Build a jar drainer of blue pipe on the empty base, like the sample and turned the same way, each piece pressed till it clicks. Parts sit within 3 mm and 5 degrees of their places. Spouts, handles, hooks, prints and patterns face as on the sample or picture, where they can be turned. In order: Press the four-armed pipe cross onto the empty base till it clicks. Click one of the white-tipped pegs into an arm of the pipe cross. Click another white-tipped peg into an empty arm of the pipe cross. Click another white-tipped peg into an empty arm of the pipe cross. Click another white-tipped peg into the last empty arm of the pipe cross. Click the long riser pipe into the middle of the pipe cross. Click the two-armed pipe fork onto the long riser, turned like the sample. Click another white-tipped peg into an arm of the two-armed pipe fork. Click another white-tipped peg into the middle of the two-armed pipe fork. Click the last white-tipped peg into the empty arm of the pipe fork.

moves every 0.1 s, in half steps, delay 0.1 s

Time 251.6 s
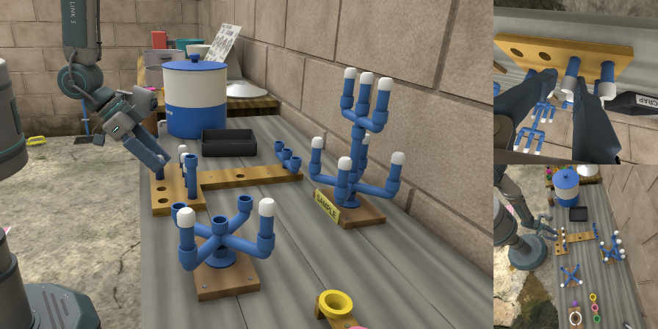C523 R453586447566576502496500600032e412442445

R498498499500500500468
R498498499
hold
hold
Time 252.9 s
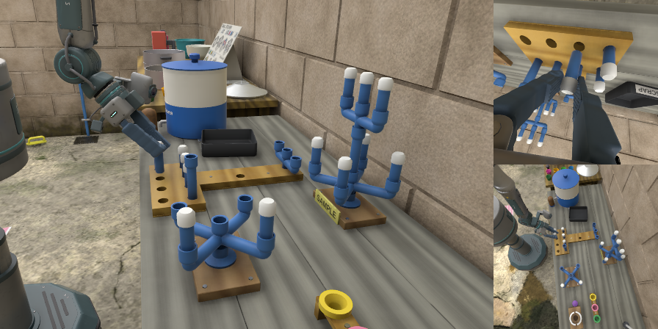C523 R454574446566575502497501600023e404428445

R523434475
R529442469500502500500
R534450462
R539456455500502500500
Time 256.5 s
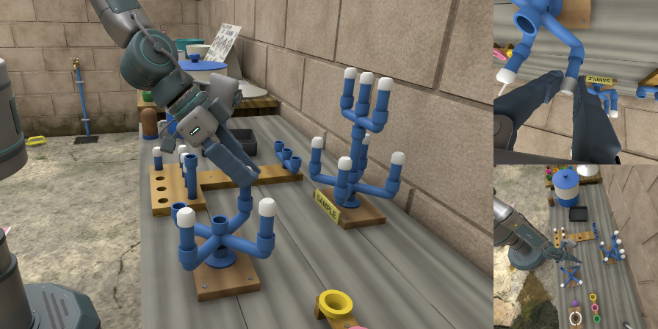C523 R505569392566575496504501600022e407447418

R496528500
hold
hold
R496520500
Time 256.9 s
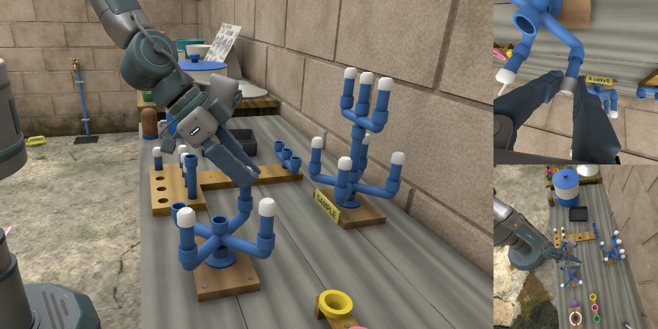C523 R505569392566575496504501600022e407447418

R496512500
R496506500
R496500500502500501510
R496498500502500501509
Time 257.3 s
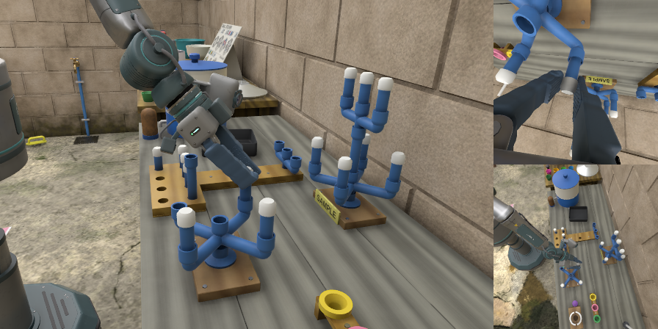C523 R505569392566575496504501600022e407447418

hold
R496498500
R496494500
R490482503
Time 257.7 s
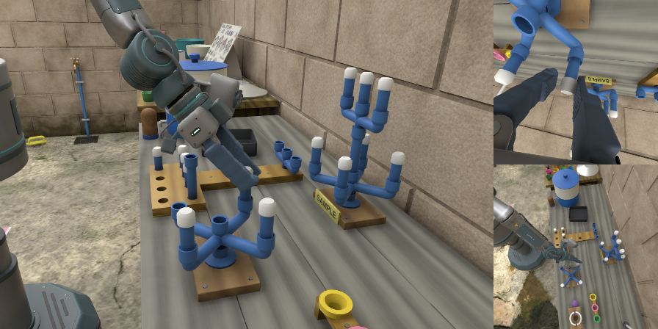C523 R505569392566575497504500600032e407446418

R485466505
R480452507
R474450511
R465462525
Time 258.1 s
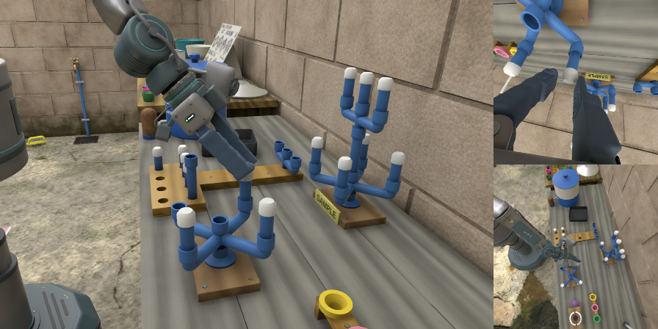C523 R502561393566575497504500600032e403439420

R454478542
R440494565499498502500
R430502580
R423508586500498500500
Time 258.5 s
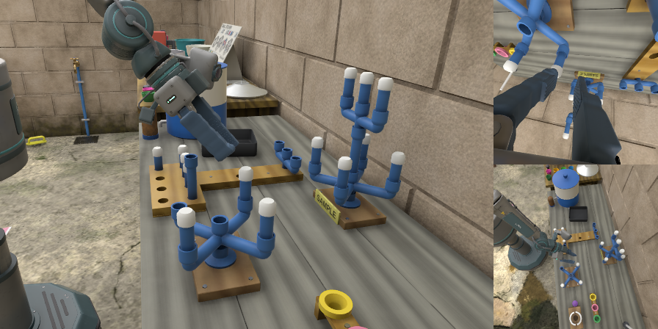C523 R491559405565576497504501600032e400430426

R423512588500498500500
R423514588
R425516589501498503500
R425518589
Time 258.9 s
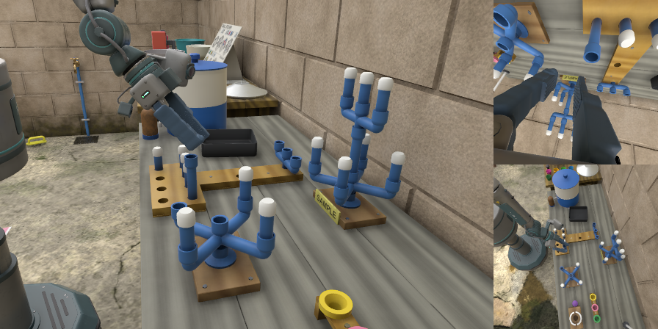C523 R476562422565576497503501600032e398425434

R426520589502496501500
R426520589
R426520589
R426522589500498500500
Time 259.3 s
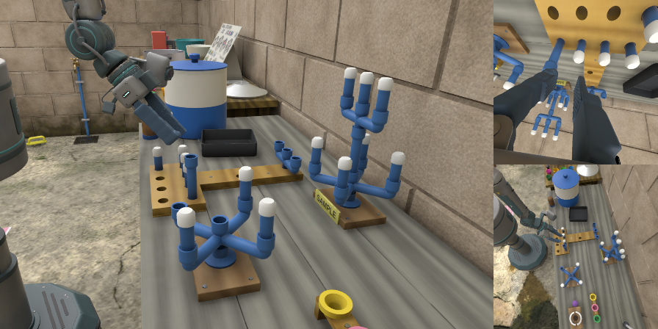C523 R461566440565576499501500600032e400424444

R427526587
R434528581501498503500
R444530571501498503500
R462526552
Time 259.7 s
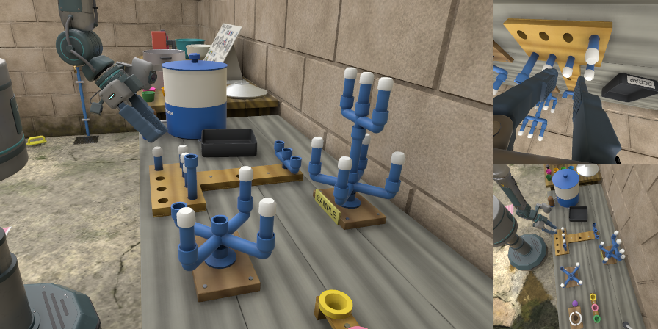C523 R450571455564577499500501600032e403426454

R477524532
R490514513
hold
hold
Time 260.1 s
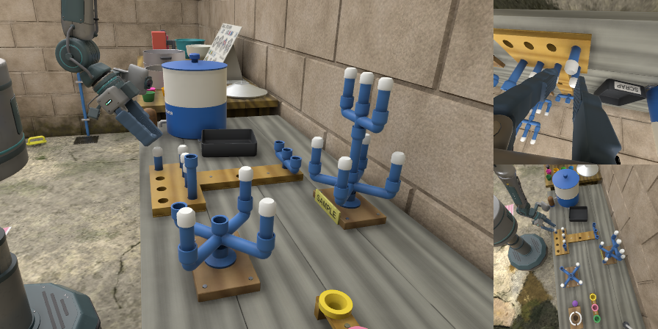C523 R446576461564577500500500600032e406431461

R497496501
R497498501
R502510501
R509524499
R511536498501498498500
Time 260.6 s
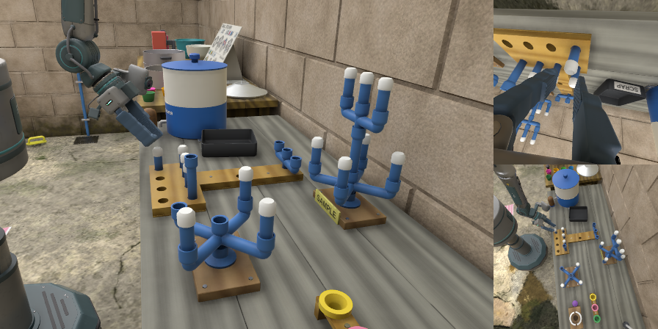C523 R446576461564577500500500600032e407432461

R511540498
R508534497
R505522498
R501510498
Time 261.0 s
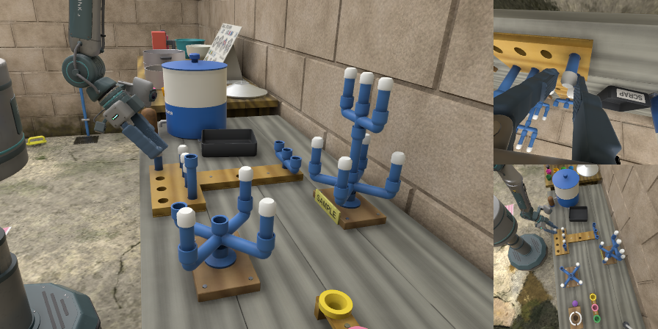C523 R449584461564577501499500600032e412440460

hold
hold
R498496499500500500469
hold
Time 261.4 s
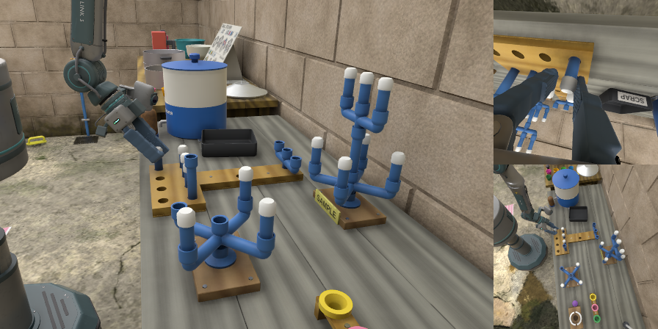C523 R449586460564576501499500600032e413442460

hold
hold
hold
hold
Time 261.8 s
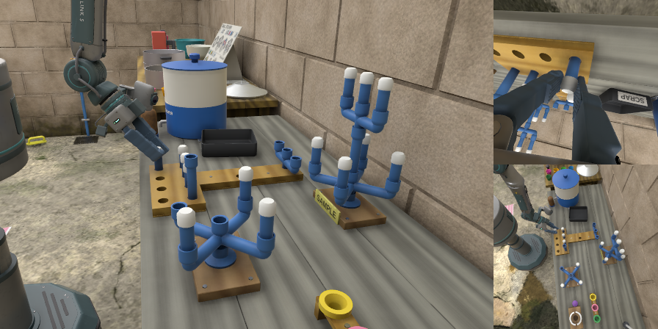C523 R449586460564577501499500600022e413442460

R497494501
R497480501
R498466499
R503458488500502500500
R508458475500506500500
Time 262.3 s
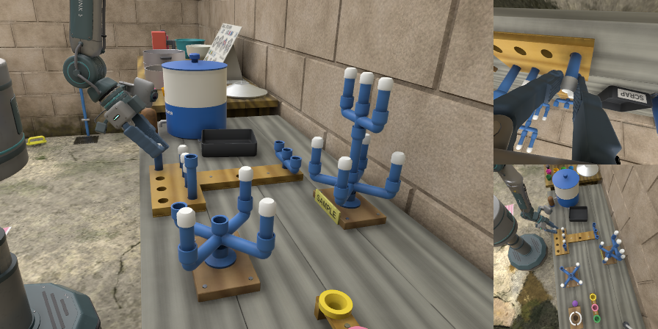C523 R449583460564576501499500600022e411439460

R518456449500508500500
R524458428500510500500
R532458407500512500500
R535462400500514500500
